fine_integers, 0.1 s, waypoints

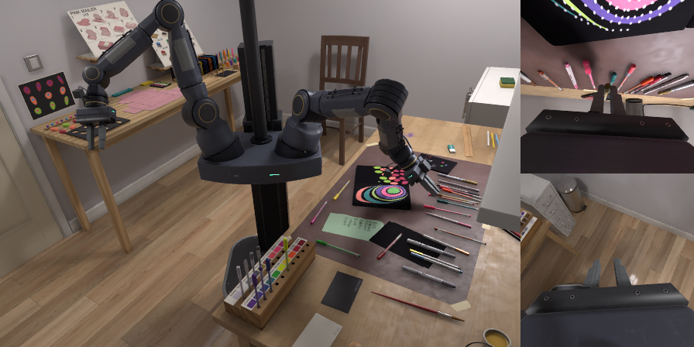R 313 -479 347, 60 2 -80, 3 -100 0, 24. L 194 614 50, 31 64 -71, -90 44 0, 10. Base. Camera 1304 171 820, -85 -12 -51, -8 99 -10
31288,-47941,34742,-29653,-475,-9995,2397,19449,61384,5032,-12741,20582,5326,993,0,0,0

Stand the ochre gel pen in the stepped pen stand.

31300,-47962,34722,-29648,-472,-9990,2397,19649,61400,5032,-12716,20572,5308,0,76,-20,-13
